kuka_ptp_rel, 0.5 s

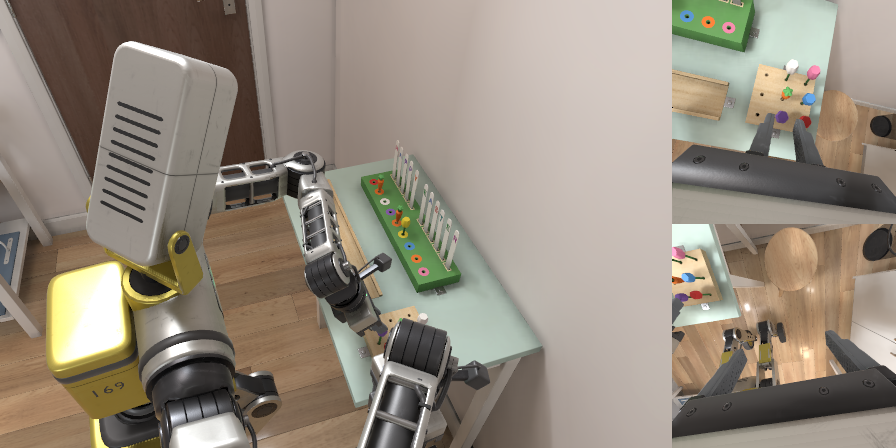R joints -11 114 35 127 122 -92 48, 298 -286 261, 0 0 -100, 0 -100 0, 110. L joints 82 9 -87 115 54 -100 97, 391 -40 122, 49 -3 -87, -7 -100 0, 27. Torso joints 349. Base. Camera 114 -502 947, 26 64 -72, 93 -37 1

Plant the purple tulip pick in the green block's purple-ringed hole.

R: PTP_REL {A1 0.02, A2 -0.06, A3 -0.03, A4 0.00, A5 -0.03, A6 -0.03, A7 -0.03}
L: PTP_REL {A1 -1.93, A2 0.37, A3 -2.14, A4 -1.67, A5 -2.84, A6 2.45, A7 -0.79}
